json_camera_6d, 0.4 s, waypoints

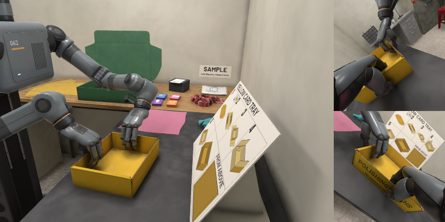R -248 159 739, -1 93 36, 99 6 -14, 0, tips 17 42 123, 24 56 124, 6 55 124, -13 54 120. L -138 122 847, -6 98 20, 30 -17 94, 9, tips 17 -37 121, 25 -63 125, 6 -63 123, -14 -63 120. Base. Camera 444, 1 -93 -35
{"right": {"position": [-0.248, 0.159, 0.739], "rotation": [0.157, -0.355, 0.922, 0.988, 0.062, -0.144], "gripper": 0.000, "thumb": [0.017, 0.042, 0.123], "index": [0.024, 0.056, 0.124], "middle": [0.006, 0.055, 0.124], "ring": [-0.013, 0.054, 0.120]}, "left": {"position": [-0.138, 0.122, 0.847], "rotation": [-0.953, -0.117, 0.279, 0.296, -0.168, 0.940], "gripper": 0.009, "thumb": [0.017, -0.037, 0.121], "index": [0.025, -0.063, 0.125], "middle": [0.006, -0.063, 0.123], "ring": [-0.014, -0.063, 0.120]}, "base": [0.000, 0.000, 0.000]}

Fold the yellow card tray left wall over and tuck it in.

{"right": {"position": [-0.250, 0.169, 0.738], "rotation": [0.159, -0.351, 0.923, 0.987, 0.077, -0.141], "gripper": 0.000, "thumb": [0.020, 0.066, 0.113], "index": [0.023, 0.038, 0.117], "middle": [0.006, 0.047, 0.121], "ring": [-0.014, 0.052, 0.120]}, "left": {"position": [-0.133, 0.120, 0.852], "rotation": [-0.954, -0.119, 0.277, 0.295, -0.188, 0.937], "gripper": 0.000, "thumb": [0.018, -0.049, 0.117], "index": [0.023, -0.045, 0.118], "middle": [0.006, -0.055, 0.119], "ring": [-0.014, -0.060, 0.119]}, "base": [0.000, 0.000, -0.001]}
